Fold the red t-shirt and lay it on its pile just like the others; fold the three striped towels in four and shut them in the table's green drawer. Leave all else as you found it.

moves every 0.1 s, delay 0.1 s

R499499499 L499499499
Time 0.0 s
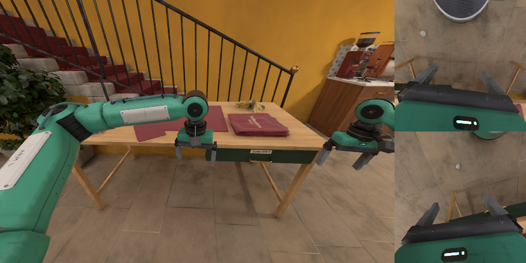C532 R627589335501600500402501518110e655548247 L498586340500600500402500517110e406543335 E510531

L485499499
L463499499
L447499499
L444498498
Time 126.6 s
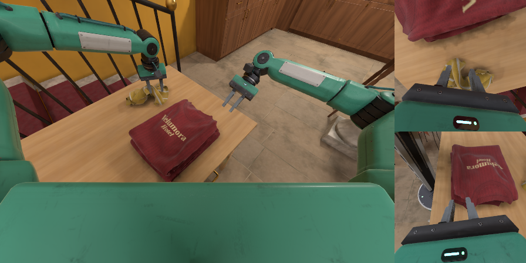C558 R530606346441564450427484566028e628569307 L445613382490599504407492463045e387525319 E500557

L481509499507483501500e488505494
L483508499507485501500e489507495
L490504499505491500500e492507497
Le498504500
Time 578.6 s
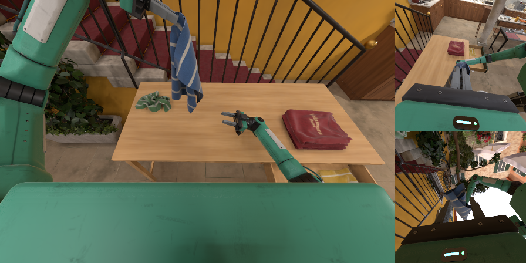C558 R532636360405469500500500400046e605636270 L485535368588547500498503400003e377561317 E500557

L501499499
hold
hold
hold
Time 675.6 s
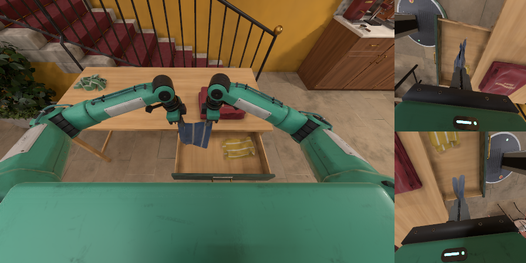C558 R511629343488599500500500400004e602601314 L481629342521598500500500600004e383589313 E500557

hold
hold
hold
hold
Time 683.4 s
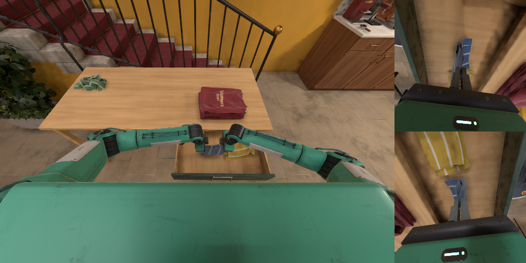C558 R537683340488598517499517402004e623615283 L508684340521596517501482598004e407616309 E500557

R500513486 L499513487
R500516483500500500500 L500516484499500500500
R500515484 L500515484
R500516485499500500500 L500516484
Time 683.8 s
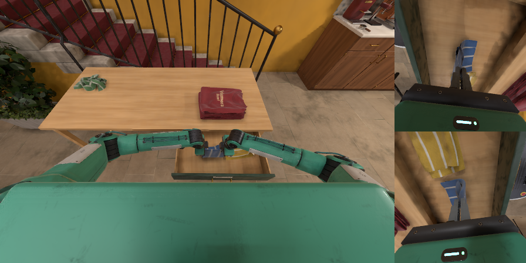C558 R537689335488598517499517401004e624617281 L508689335521597516501483599004e407619307 E500557

R500516485 L500516485
R500516484 L500516485
R500516483 L499516484
R500515484500500499500 L499516484499500500500
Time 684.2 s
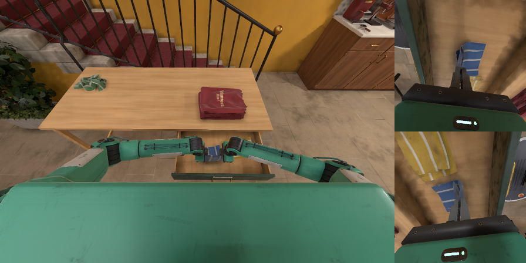C558 R537697327487598516499516401004e624620276 L508698328521597516501483599004e408624302 E500557

R499516485 L500516485
R499515487 L500514487
R500514489 L499514489
R500513490499500500500 L500513491500500499500
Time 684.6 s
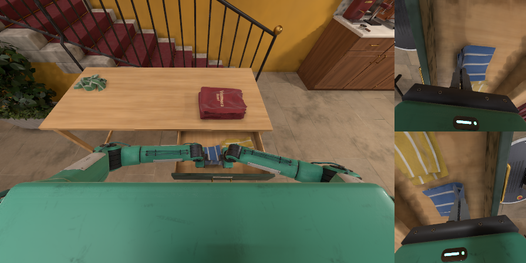C558 R537703322488598516499516401004e623622273 L508704323520597515501484599004e408626299 E500557

R499512490 L500513490
R500513490 L499513490
R501513490 L499513490500500500500
R500513490 L500513490
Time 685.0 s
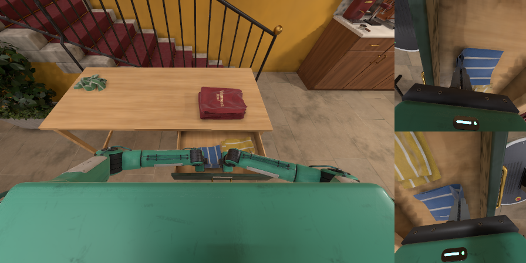C558 R537710318488598515499515401004e622624271 L508711319521597515501485599004e409630295 E500557

R499513490 L500513490499500500500
R500513490 L500513491
R500512491499500500500 L500512491
R499507494 L500507494
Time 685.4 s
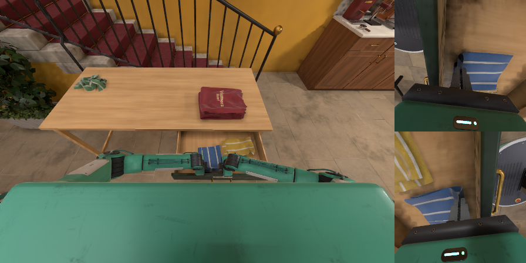C558 R537716315488598514499514401004e621626269 L508717315521597514501486599004e410632293 E500557

hold
L499500499
R500499499
hold
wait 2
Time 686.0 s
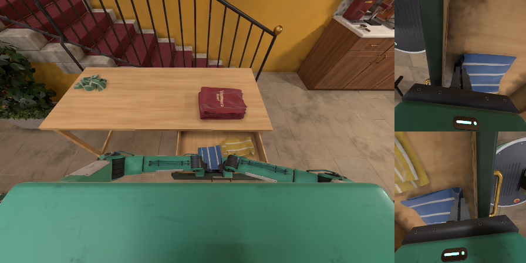C558 R537717314488598514499514401004e621627268 L508718314521597514501486599004e410633292 E500557

hold
R499499501500500500510 L500499501500500500510
R499499503500500500514 L499499503500500500515
R499499504 L499499504
R500499503 L499499503
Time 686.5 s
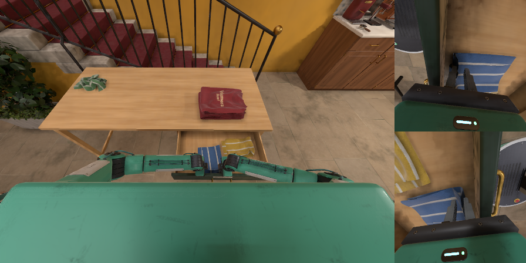C558 R537717315488598513500513401018e621627269 L508718315521597514501486599019e411633293 E500557

R500498502 L500498502e501497505
R499497500 L500497500
R499495499 L500494499
R500493498501501500503 L499493497
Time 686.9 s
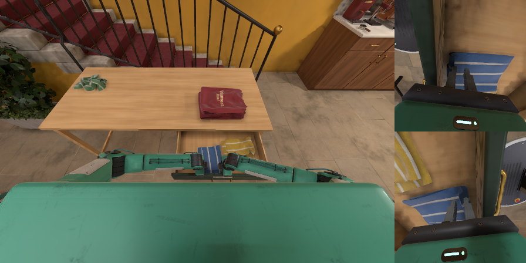C558 R537716316488598513499513401018e621626269 L508717316521597514501486599019e410631294 E500557

R500492497 L499492497
R499492496500500500500 L500492497
R499491497 L500491497
R500491498 L499492497
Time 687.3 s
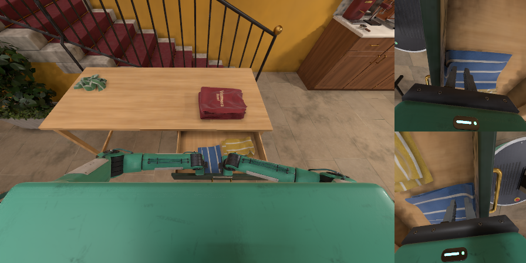C558 R537713315488598514499514401021e622626269 L508714315521597514501486599019e410631294 E500557

R500490497 L499490497
R499488497 L499488497
R499487497 L499487497
R499487498 L500487497
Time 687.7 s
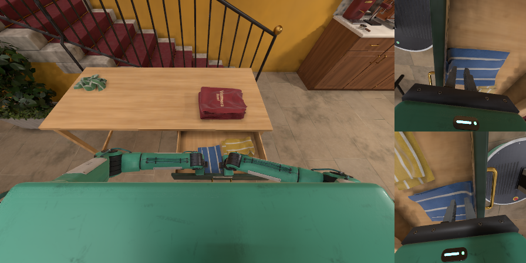C558 R537708314488598514499514401021e624624268 L508709314521597514501486599019e408630295 E500557

R500487498 L500488498
R500486498 L500487498500500500503
R499482501499500500500 L499481500499500500500
R499476503497500500503 L499475503497500500500
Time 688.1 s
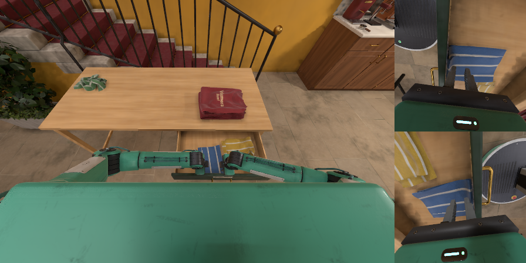C558 R537702313488598514499514401021e625622268 L508704314521597513501486599022e407629295 E500557

R499473504497500500500 L499473504497500500500
R499473505497500500500 L499473504497500500504
R499473505497500500500 L499473503497500500500e498488513
R499475504497500500500e502490512 L499475503497500500500
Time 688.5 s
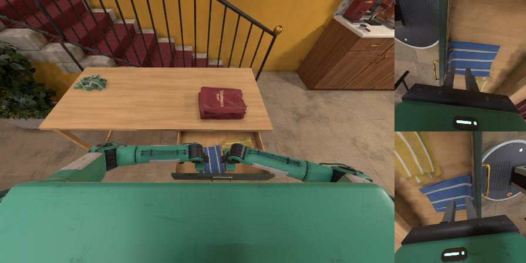C558 R537691315488599509499509400024e627619272 L508692316521597509501491600026e405625299 E500557

R499484501 L500485502
R499494500499500500500
L499499499
hold
